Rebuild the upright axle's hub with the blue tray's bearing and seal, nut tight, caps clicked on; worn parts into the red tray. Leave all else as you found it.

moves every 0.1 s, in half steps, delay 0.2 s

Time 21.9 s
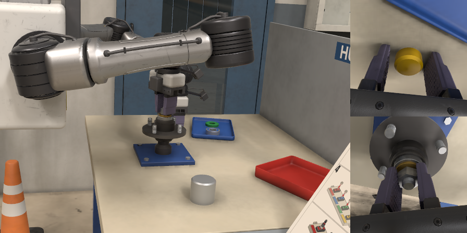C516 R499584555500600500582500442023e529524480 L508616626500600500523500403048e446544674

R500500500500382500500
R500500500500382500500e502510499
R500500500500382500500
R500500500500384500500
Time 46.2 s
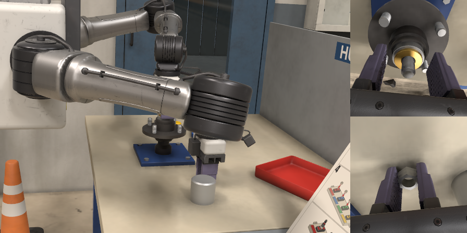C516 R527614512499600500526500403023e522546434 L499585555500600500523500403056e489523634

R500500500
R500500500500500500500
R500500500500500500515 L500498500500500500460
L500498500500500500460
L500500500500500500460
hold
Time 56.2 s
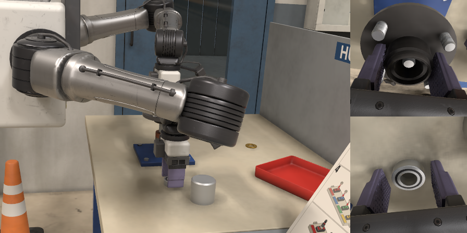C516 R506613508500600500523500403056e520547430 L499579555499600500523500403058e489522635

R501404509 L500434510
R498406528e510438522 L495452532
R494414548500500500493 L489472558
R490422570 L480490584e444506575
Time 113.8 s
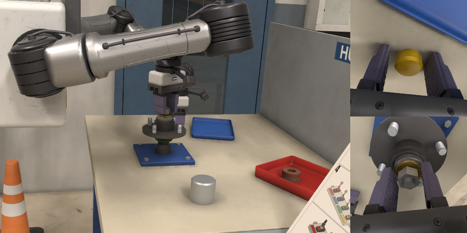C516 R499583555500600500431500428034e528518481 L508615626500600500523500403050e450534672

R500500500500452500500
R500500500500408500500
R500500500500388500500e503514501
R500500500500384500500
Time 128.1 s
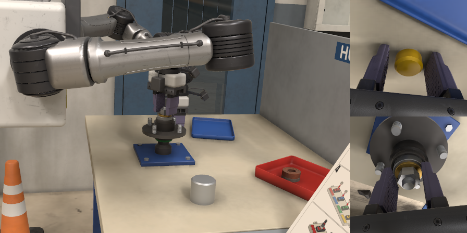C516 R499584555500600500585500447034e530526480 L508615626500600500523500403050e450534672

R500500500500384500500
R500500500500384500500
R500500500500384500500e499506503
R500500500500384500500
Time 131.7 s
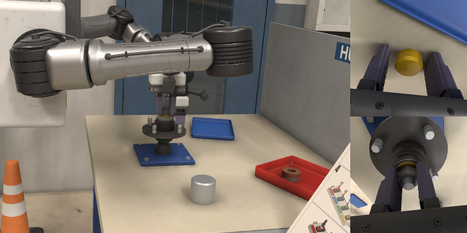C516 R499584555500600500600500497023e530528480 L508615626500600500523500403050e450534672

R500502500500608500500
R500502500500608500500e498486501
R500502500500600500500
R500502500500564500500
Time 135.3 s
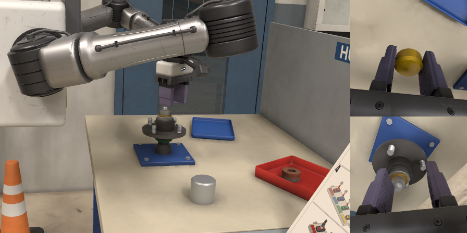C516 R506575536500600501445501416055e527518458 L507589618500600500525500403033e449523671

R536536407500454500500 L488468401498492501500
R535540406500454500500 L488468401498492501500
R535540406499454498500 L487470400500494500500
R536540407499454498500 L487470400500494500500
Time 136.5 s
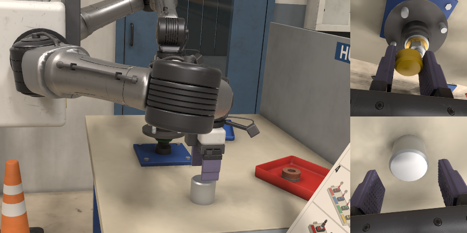C516 R524600489500600501523501403073e507537410 L499575556500600501539501408033e484505633

hold
hold
hold
R498522501 L503516501
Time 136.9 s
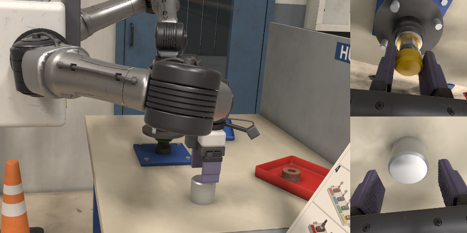C516 R524600489500600501523501403073e507537410 L499577555500600500540500408033e485506632

R498546501 L504530502502502499500
R498552501 L501524502502514499500
R500540500e507510507 L497508499500524500500
R500522500 L497502499500530500500
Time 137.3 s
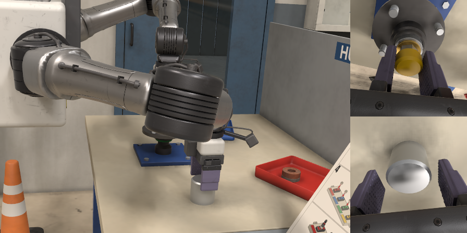C516 R524607489500600500523500403073e508541411 L499581555500600500536500407033e487509631

R500506500499500498500 L501500497500532500500
L502500499500530500500
R500500500 L503502501500528500500
L501506502500518500500
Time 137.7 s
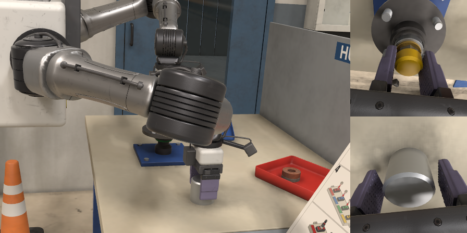C516 R524610489500600500523500403073e509541412 L499581555500600500514500401033e487511632

L500510500
L500514500
L500518500
L500518500
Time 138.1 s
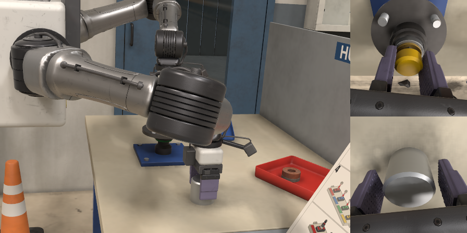C516 R524610489500600500523500403073e509541412 L499582555500600500506500400033e487512632

L500516500
L500510500e501498497
L500502500
L500498500
L500492500
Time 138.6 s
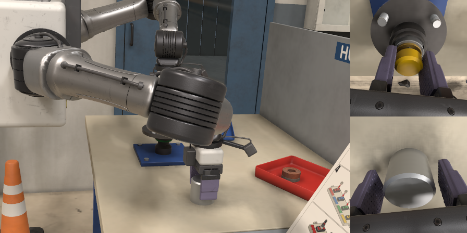C516 R524610489500600500523500403073e509541412 L499582555500600500506500400033e487511632

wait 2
R500500500500500500460 L500492500500500500515
R500500500500500500460
R500500500500500500460
R500502500500500500460
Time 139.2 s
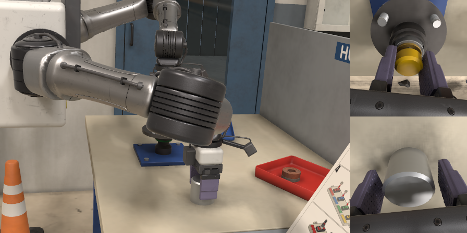C516 R524610489500600500523500403068e509541412 L499582555500600500506500400033e487511632

R502502499500500500460
R500502500500500500490
R500498500500500500490 L501498502
R500478500500500500490 L501476502
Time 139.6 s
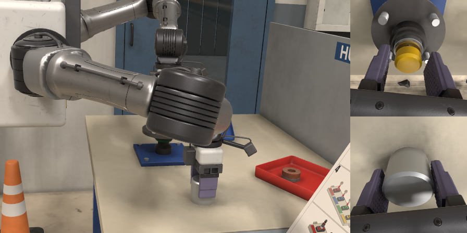C516 R524610489500600500523500403056e508541412 L499581555500600500506500400048e487511632

R500452500 L497452507
R501424502 L489450530
R499410506 L481462557
R492412520498498501500 L472478582e437492577
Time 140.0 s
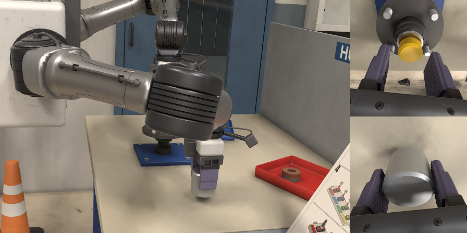C516 R524600489501600500523500403056e507537410 L498573557500600500506500400048e483507635

R486426539498496501500 L464490600e421502590
R477442562500494500500 L461494606e411514593
R469456579501494502500e545462569 L463496608e403522588
R466462589501494502500 L463496605
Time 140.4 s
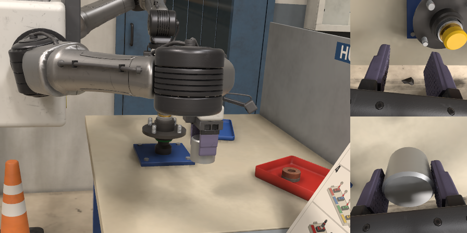C516 R521584497501600500525500403056e511529416 L491570577501600500506499400048e467507654

R467464590500492500500 L464496600
R466466591500492500500 L472496582
R466466591500492500500 L480498560
R467466590500494500500e529468602 L490500531
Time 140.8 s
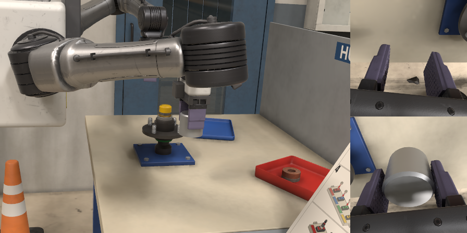C516 R514576516500600500530500405056e521522435 L484569598500600499506499400048e445514670

R466468591501494502500e521466602
R466474591501492502500e515472604
R465480594502492499500e511478604
R465488594502494499500e505486603
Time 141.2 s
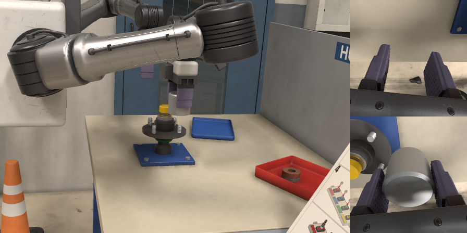C516 R506569536500600499535499406056e526515458 L483569602500600500506500400048e441516672

R467496586501494502500e501492594
R477510559
R489520530502498499500
R497516507
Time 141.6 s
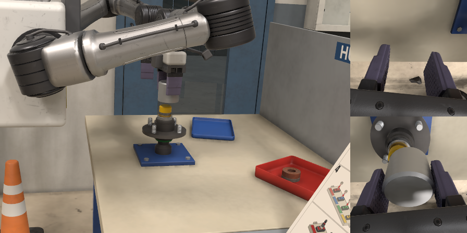C516 R499569554500600500539500408056e527513477 L483569603500600500506500400048e441516672

R500506500500498500500
hold
hold
R500514500
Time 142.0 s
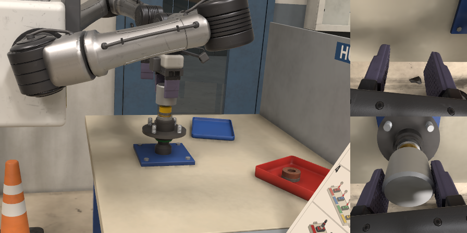C516 R499571555500600500540500408056e527515479 L483569602500600500506500400048e441516672

R500528500502500499500
R500536500
R500536500
R500534500
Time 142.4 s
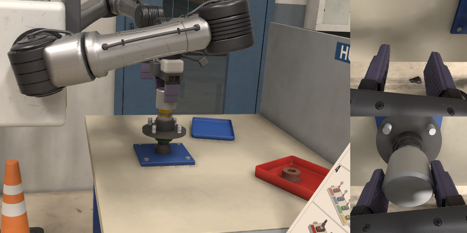C516 R499576555501600501540500408056e528518479 L483569602500600500506500400048e441516672

R500528500500502500500
R498516501500514500500
R497506499500526500500
R499502498500530500500
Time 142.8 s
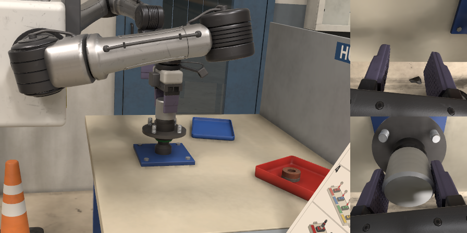C516 R499582555501600500536500407056e529521480 L483569602500600500506500400048e441516672

R501502497500530500500
R502502499500530500500
R501504502500528500500
R501508502500518500500
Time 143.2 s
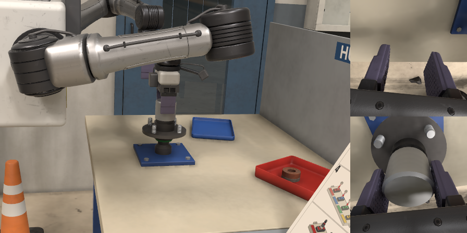C516 R499582555501600500514500401056e529520480 L483569602500600500506500400048e441516672

R500512500
R500516500
R500520500
Re499500503
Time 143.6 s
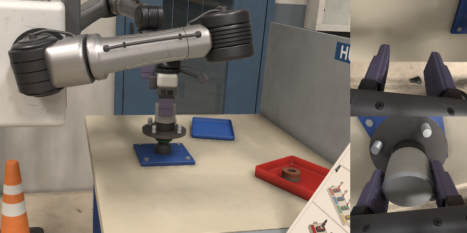C516 R499584555500600500506500400056e529522481 L483569602500600500506500400048e441516672

hold
R500510500
R500502500
R500496500
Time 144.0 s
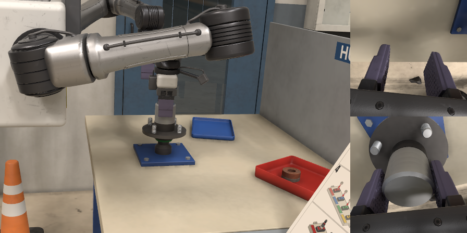C516 R499584555501600500506500400056e529520481 L483569602500600500506500400048e441516672

R500492500 L500498500
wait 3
R501492502500502500515
hold
hold
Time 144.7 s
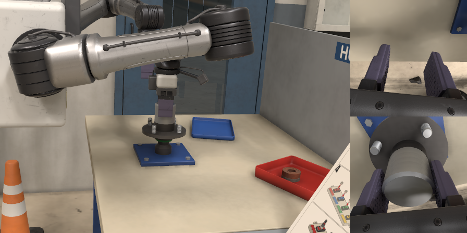C516 R499584555501600500506500400056e529520481 L483569602500600500506500400048e441516672

hold
hold
hold
hold
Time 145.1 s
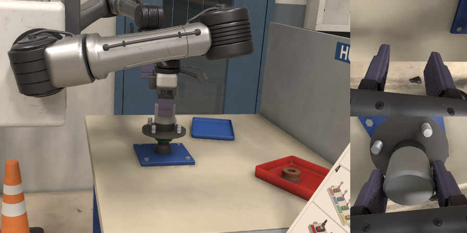C516 R499583555501600500506500400070e529520481 L483569602500600500506500400048e441516672

hold
R500486500
R500462500
R499442491
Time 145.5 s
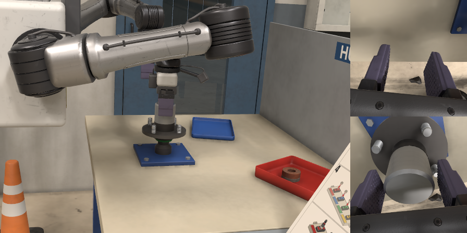C516 R499583555501600500506500400071e528519481 L483569602500600500506500400048e441516672

R495434479
R488442457
R479458427
R475474418
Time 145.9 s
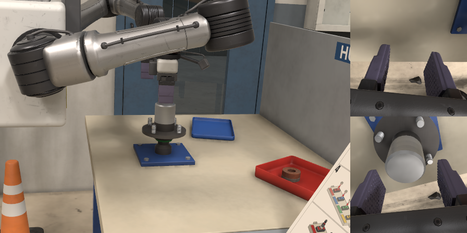C516 R498570552501600500506500400071e527512474 L483569602500600500506500400048e441516672

R480482431
R488490457
R496496483
hold
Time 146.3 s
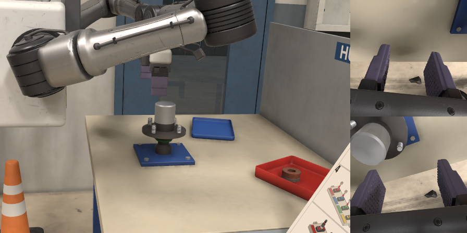C516 R494565536501600500506500400071e525510461 L483569602500600500506500400048e441516672

hold
hold
hold
hold
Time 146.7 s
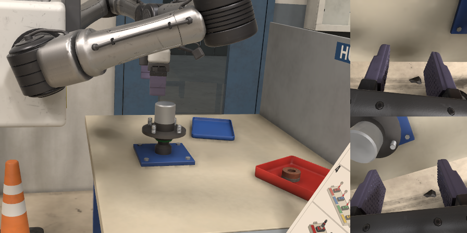C516 R493565536501600500506500400071e525510461 L483569602500600500506500400048e441516672

hold
hold
hold
hold
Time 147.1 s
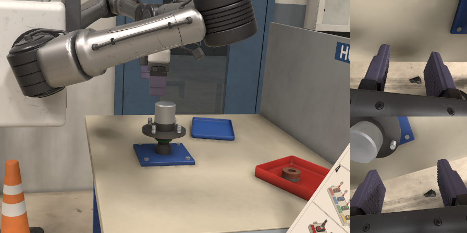C516 R493565536501600500506500400071e525510461 L483569602500600500506500400048e441516672

hold
hold
hold
hold
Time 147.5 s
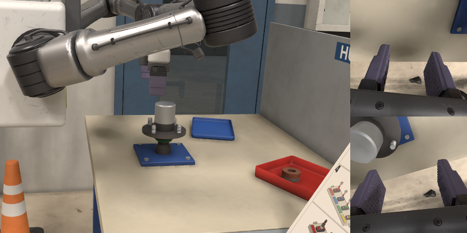C516 R493565536501600500506500400071e525510461 L483569602500600500506500400048e441516672

done
